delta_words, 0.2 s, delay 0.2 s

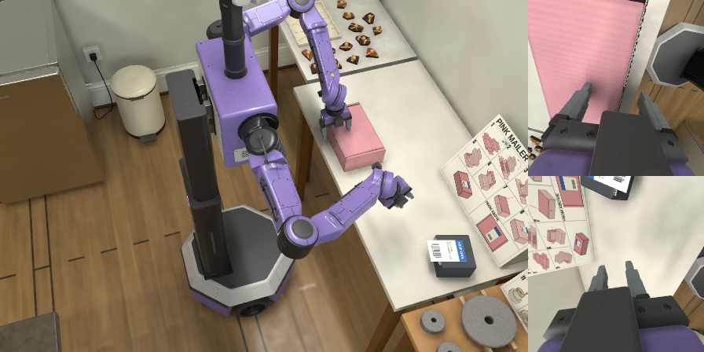R 441 1450 936, 53 81 26, -69 59 -42, 35. L 260 1541 1301, 13 99 5, -95 14 -28, 85. Base. Camera 1626, 0 82 58, 100 1 0

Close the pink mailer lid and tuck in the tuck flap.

R right 16 up 25 near 92 tipaway 3 cw 28 tipright 3 L down 1 tipaway 0 close 1 B500500500
